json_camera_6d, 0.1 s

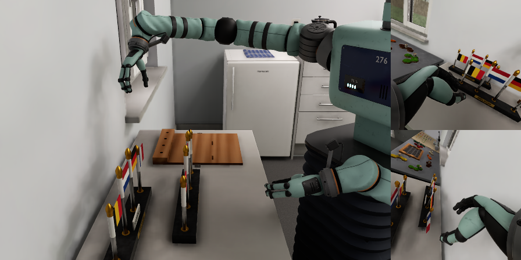R -179 -134 1032, 18 95 26, -60 31 -73, 59, tips 13 4 104, 20 76 106, 6 75 106. L 189 136 822, -58 13 80, 76 -26 60, 13, tips 13 -27 104, 18 -52 105, 4 -52 105. Base. Camera 589, -1 -92 -38
{"right": {"position": [-0.179, -0.134, 1.032], "rotation": [0.777, 0.026, -0.629, -0.605, 0.309, -0.734], "gripper": 0.059, "thumb": [0.013, 0.004, 0.104], "index": [0.020, 0.076, 0.106], "middle": [0.006, 0.075, 0.106]}, "left": {"position": [0.189, 0.136, 0.822], "rotation": [-0.286, -0.957, -0.048, 0.761, -0.257, 0.596], "gripper": 0.013, "thumb": [0.013, -0.027, 0.104], "index": [0.018, -0.052, 0.105], "middle": [0.004, -0.052, 0.105]}, "base": [0.000, 0.000, 0.000]}

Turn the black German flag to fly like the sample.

{"done": true}
